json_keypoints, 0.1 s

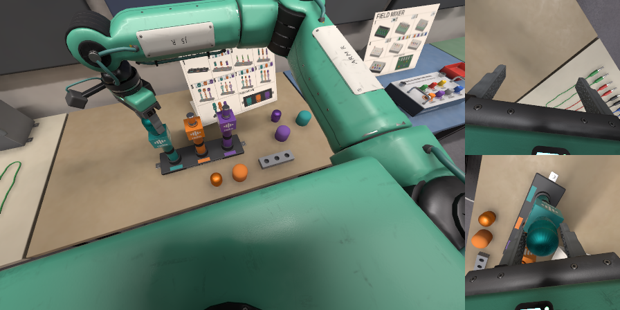R 476 111 224, 0 -1 -100, 80 60 -1, 53. L 448 460 297, -1 0 -100, -60 80 1, 110. Base. Camera 119 -17 566, 48 -15 -86, -30 -95 0
{"right": {"points": [475.4, 112.4, 344.4, 446.4, 88.5, 224.7, 504.9, 132.9, 224.2]}, "left": {"points": [449.5, 459.5, 417.1, 408.8, 511.5, 297.7, 487.4, 407.9, 296.6]}, "base": [0.0, 0.0, 0.000]}

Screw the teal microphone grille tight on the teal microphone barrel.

{"right": {"points": [475.0, 112.3, 344.5, 458.8, 78.2, 224.8, 491.9, 143.7, 224.2]}, "left": {"points": [449.4, 459.4, 417.0, 408.7, 511.6, 297.6, 487.3, 408.0, 296.4]}, "base": [0.1, -0.1, 0.001]}
